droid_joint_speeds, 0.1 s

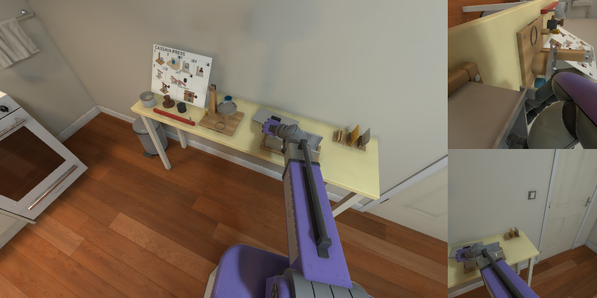R joints -6 79 74 42 -37 -118, 743 135 88, 71 -16 -68, 15 99 -7, 18, tips 15 31 122, 24 64 123, 6 64 123, -9 31 77, -18 33 67. Torso joints 646. Base. Head 16 53. Camera 28 192 817, 58 16 -80, 27 -96 0

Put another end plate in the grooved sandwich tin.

[0.15, 0.30, -0.006, -0.12, -0.32, 0.13, 0.82, 0.000, 0.000, 0.000, 0.000, -0.012, 0.003, 0.002, -0.010, 0.000, 0.000, 0.000, 0.000, 0.000, 0.000, 0.000, 0.000, 0.000, 0.000, 0.00, 0.00, 0.00]
